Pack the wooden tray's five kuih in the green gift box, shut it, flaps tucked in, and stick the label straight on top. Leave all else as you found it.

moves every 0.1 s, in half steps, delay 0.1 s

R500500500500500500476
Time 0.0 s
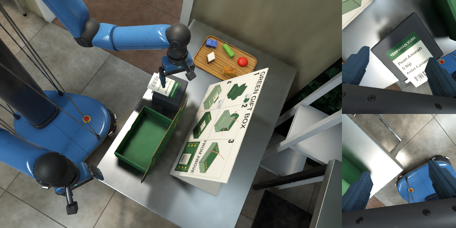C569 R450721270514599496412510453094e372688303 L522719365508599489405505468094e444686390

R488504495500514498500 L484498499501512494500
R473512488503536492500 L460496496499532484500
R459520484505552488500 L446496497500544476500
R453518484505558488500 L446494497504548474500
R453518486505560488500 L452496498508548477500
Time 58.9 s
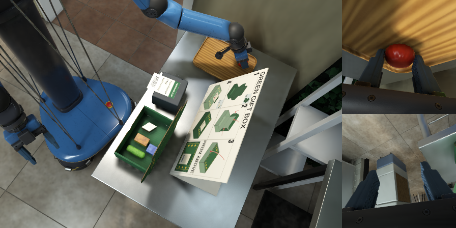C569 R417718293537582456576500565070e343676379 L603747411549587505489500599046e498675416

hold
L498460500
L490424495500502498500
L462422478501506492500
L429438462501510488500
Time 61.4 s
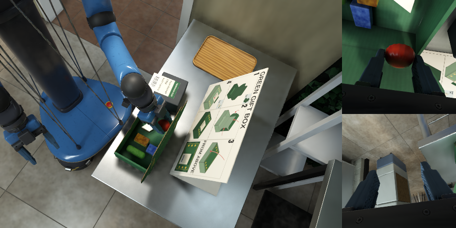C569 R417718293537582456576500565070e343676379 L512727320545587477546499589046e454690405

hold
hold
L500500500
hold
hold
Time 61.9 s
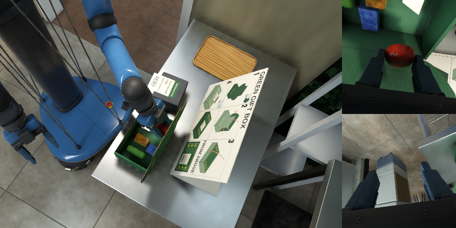C569 R417718293537582456576500565070e343676379 L512727319543587477547500588046e454689405

hold
hold
hold
L500532502
L502564500500498498500
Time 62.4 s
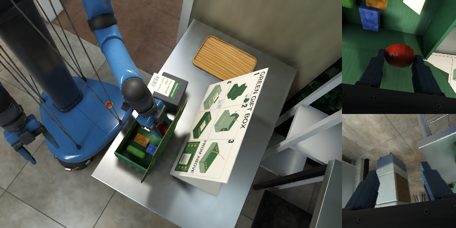C569 R417718293538582456576500565070e343676379 L512730319543587477547500588046e454690405

L502574500
L502568502498500498500
L500554502
L500540502500500500510
L500520500
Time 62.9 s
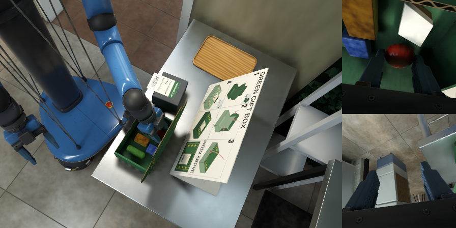C569 R417718293537582456576500565070e343676379 L512746319545586477546500589046e454690406

hold
L498500500
hold
hold
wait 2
L500456500
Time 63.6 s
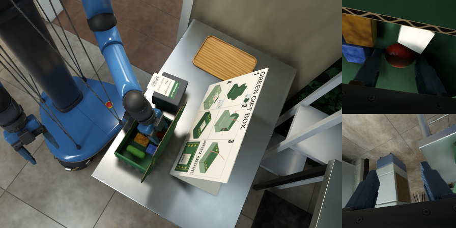C569 R417718293538582456576500565070e343676379 L512747319545586477546500589056e454690406

L500412502
L499394514498500498500
L495400532497502492497
L488434567491506483500
L481472603490506479500
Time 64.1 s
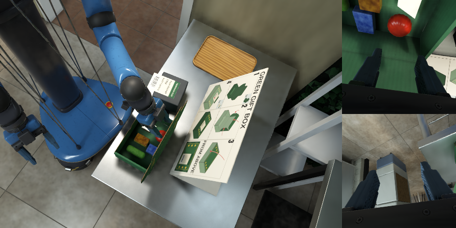C569 R417718293538582456576500565070e343676379 L511725324548584474548500588056e450691415

L477484620491504483500
L475482622495504490497
L475482622
L475486622500500498497
L477488622502500502500
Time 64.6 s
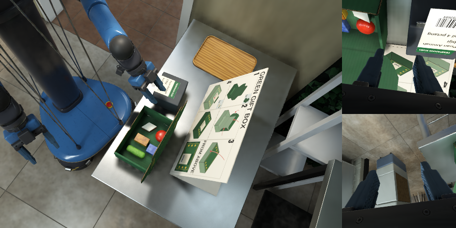C569 R417718293538582456576500565070e343676379 L505720357555577467551500586047e431687447

L477490620504500504497
L478492610505500507500
L481494601505500509497
L485494577503500506500
L493496535
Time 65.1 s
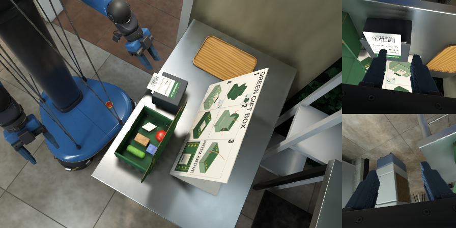C569 R417718293538582456576500565070e343676379 L500718387550581469552501586041e403676450

hold
L502500500502500500500
hold
hold
L500500500 B499499501
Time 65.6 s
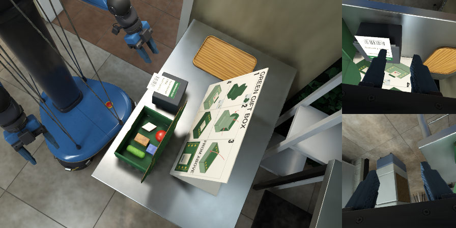C569 R417718293537582456576500565070e343676379 L499718390550582470552500586041e402675449

B497493506
B494486513
L496498498500500500500 B490478521
B487472527
B485466531
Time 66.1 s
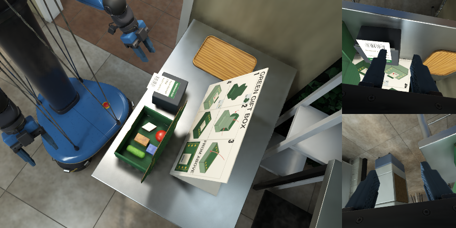C569 R415718291539582458573500569070e335676372 L493718392550582472548500588041e390676445

B484463534
B483461537
B483461538
B483461537
B484464534
